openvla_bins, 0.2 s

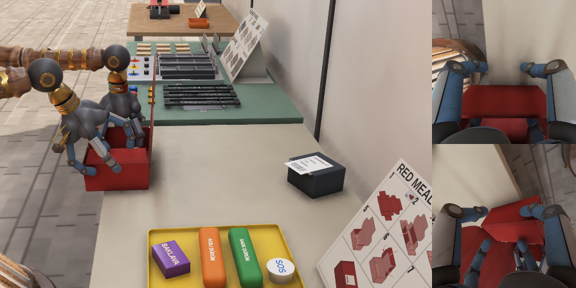R -284 34 1378, 43 70 58, -40 -43 81, 101, tips 0 -60 179, 60 0 179, 0 61 179, -60 0 179. L -302 -4 1657, -2 89 45, 62 -34 71, 100, tips 0 60 179, 60 0 179, 0 -59 179, -64 -1 179. Base. Camera 705, 3 -91 -41

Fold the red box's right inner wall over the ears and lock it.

130 131 130 93 139 144 132 128 128 128 128 128 128 129 128 127 128 128 128 128 128 128 128 128 128 139 128 128 128 128 128 128 128 128 128 129 128 127 128 128 128
